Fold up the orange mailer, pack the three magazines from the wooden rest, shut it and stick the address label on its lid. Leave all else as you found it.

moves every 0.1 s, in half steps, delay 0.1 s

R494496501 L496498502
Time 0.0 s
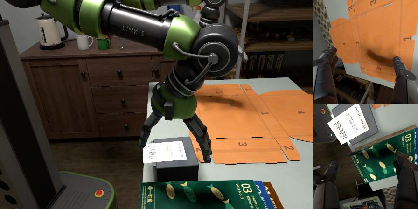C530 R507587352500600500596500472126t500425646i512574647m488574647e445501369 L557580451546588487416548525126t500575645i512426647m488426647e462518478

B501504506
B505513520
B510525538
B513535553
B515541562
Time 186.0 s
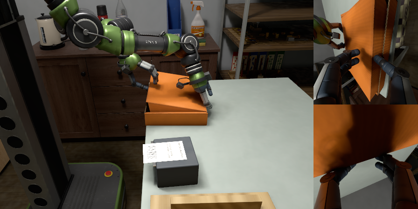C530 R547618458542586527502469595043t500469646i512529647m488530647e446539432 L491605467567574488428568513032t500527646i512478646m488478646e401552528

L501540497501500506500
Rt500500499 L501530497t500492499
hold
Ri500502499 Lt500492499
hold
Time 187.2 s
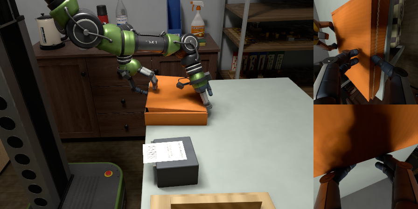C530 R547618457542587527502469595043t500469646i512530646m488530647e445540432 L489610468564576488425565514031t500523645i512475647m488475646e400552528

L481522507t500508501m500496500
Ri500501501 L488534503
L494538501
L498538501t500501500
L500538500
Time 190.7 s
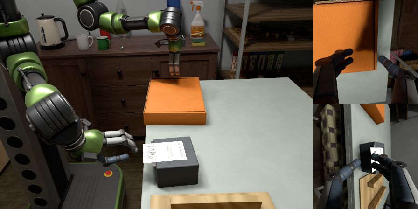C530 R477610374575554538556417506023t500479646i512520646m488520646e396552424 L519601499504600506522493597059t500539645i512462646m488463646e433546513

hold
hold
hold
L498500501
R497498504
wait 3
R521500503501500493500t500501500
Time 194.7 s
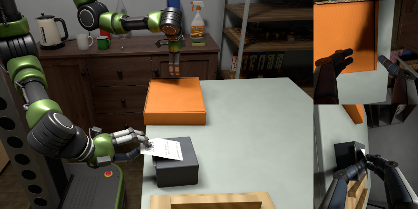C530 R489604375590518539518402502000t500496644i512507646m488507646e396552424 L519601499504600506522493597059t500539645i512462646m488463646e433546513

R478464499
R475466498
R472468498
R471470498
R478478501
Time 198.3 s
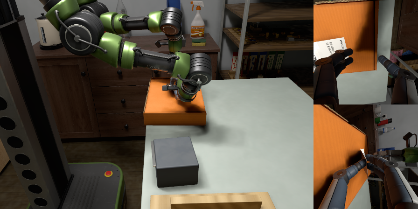C530 R515605462474538589502408540000t500495644i512506646m488507646e447540418 L519601499504600506522493597059t500539645i512462646m488463646e433546513

R500516496454500502500 L495528456
R499510498467500500500 L493540448500502500500
R497504499480500500500 L494542454
R497500499 L495542469
L496540482
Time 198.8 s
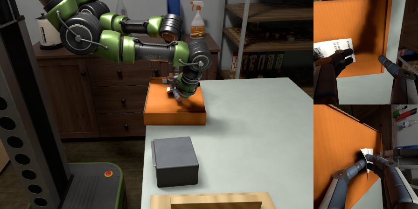C530 R515608461474558577503421561000t500495644i512507646m488507646e446540421 L518608491504600506523493597059t500539645i512462646m488463646e435544510

L496540491
L496536495
L496526497
hold
Lm500498501
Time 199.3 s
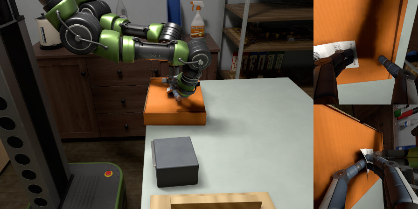C530 R515608461474558577503421561000t500495644i512506646m488507646e447540421 L518613489504600505523495597058t500539645i512464645m488464645e436544509

Rt500516492i500482491m500485493 Li500497502m500496502
Rt500518490i500481489m500483491 Li500496502
Rt500517491i500481490m500484492 Lm500495502
Rt500514494i500484492m500487494 Li500495502
Li500495503m500494502
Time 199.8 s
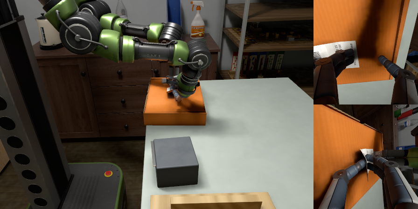C530 R515608461474558577503421561000t500495644i512506646m488507646e447540421 L518613489504600504523496597057t500539645i512464645m488465645e436544509

Rt500507497i500492496m500493497 Li500494503m500494503
Rt500500499i500499500m500499500 Lm500493503
Rt500498500i500501500m500501500 Li500493503
Rt500497500i500503500m500503500 Lm500492502
Rt500497500i500504500m500504500 Li500492502
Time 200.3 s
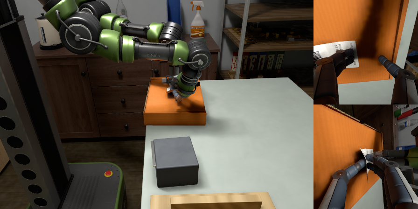C530 R515608461474558577503421561000t500493645i512508647m488508646e447540421 L518613489504600503523496597058t500539645i512464646m488464647e436544509

Rt500492500i500507500m500507500 Lm500492501
Rt500491500i500505500m500505500 Li500492502m500491501
Rt500490501i500504500
Rt500492501m500502500 Li500491502m500491501
Lm500490501
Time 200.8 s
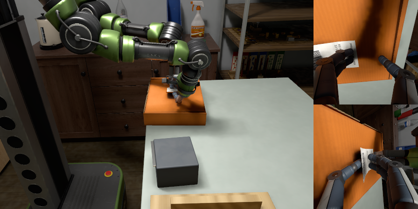C530 R515608461474558577503421561013t500483645i512514646m488514646e447540421 L518613489504600503523496597058t500539645i512463647m488463647e436544509

R498500496t500497501
R499498489 Li500491502
R498498486t500501500
R499498485t500502500
R499498485t500503499 Li500491502m500491501
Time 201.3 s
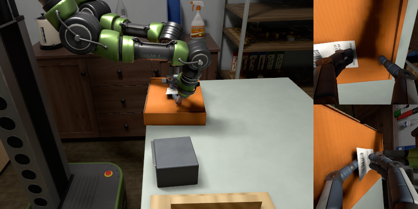C530 R514608460474558577503421561018t500480646i512515646m488515646e446540421 L518613489504600503523496597060t500539645i512462647m488461647e436544509

R499498485
R499498485t500503499
R499498485 Li500494501m500495501
R499498485t500503499 Lm500496501
R499498485 Li500496501m500498501
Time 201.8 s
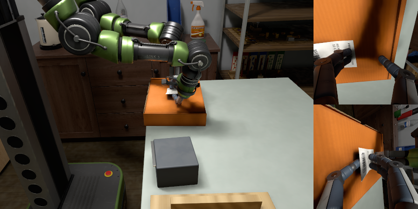C530 R514608458474558577503421561015t500482646i512515646m488515646e446541420 L518613489504600503523496597063t500539645i512459647m488458647e436544509

R499496483t500503499 Lm500499501
R499496483 Li500498501m500500501
R500496482 Lm500502501
R500496482 Li500500502m500503501
R500496482 Li500501502m500504501
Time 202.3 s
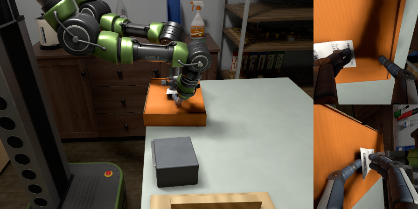C530 R514608457474558577503421561013t500484646i512515646m488515646e446541419 L518613489504600502523497597065t500539645i512458647m488456647e436544509

R500496482t500501499 Li500502501m500506500
R499496485t500499500 Li500503501m500507500
R498500492 Li500503501m500507500
R499500494 Lm500507500
R499500494 Li500502502m500507501
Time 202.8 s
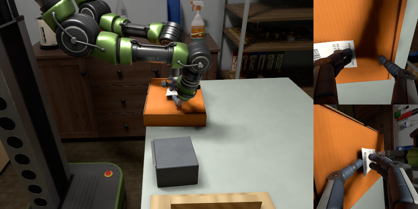C530 R514608453474558577503421561013t500484645i512515646m488515646e446541418 L518613488504600503523497597062t500539645i512460646m488459647e436544509

R499498494 Lm500508501
R499498494 Li500503501
R499498494 Li500504501m500509500
R499500494
R500500496 Lm500510500
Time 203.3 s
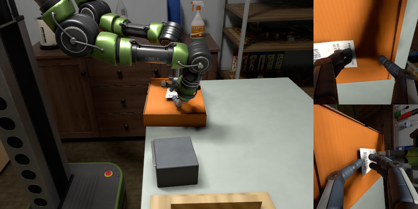C530 R514608452474558577503421561013t500484645i512515646m488515646e445541418 L518613488504600502523497597062t500539645i512460647m488459647e436544509

Li500504501
R500500500 Li500505501m500508500
hold
hold
R495488467500504500500t500497500i500503500m500503500 Li500506501
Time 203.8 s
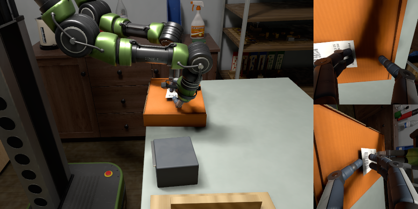C530 R514608451474558577503421561013t500484645i512515646m488515646e445541418 L518613488504600503523497597059t500539645i512460646m488465647e437544509

R494478435499508498500t500495500i500505500m500505500 L495516509m500503499
R488472417496518497500t500495500i500505500 L500496496
R484470424496526497500t500496500i500504500m500504500 L503478479i500507501m500501500
R482472442494534496500t500496500i500504500m500504500 L502478462i500508501m500496500
R481472454495540494500t500496500i500504500m500504500 L500486453i500502500m500495500
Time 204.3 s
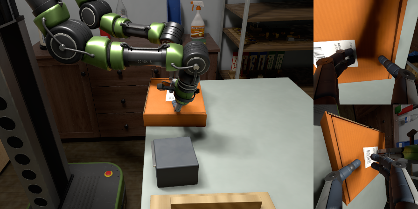C530 R513603438484560578510422562025t500478645i512520646m488520646e437545413 L519611486503600505523495597056t500539645i512466647m488467646e438543507

R479474464492544493500t500496500i500504500m500504500 L496508462i500497499m500495500
R478474466494544492500t500496500i500504500m500504500 L495522476
R478474468493546494500t500496500i500504500m500504500 L495524489
R479476470495546494500t500496500i500504500m500504500 Li500498500
R481476469493546494500t500497500i500504500m500504500 Lm500498501
